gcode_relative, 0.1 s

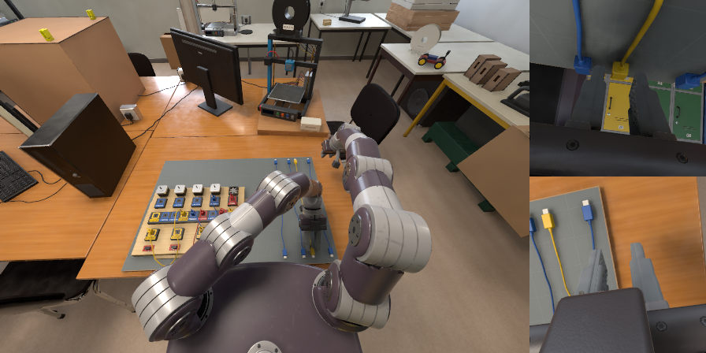R 627 -315 148, 45 0 -89, -1 -100 0, 27. L 241 -195 38, -74 0 -68, -1 -100 1, 27. Base. Camera 18 -5 767, 62 -2 -79, -3 -100 0

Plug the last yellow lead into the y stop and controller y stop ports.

T2 G91 G1 X-0.4 Y-0.4 Z-1.1 A-0.1 B0.5 C0.4 S26.6
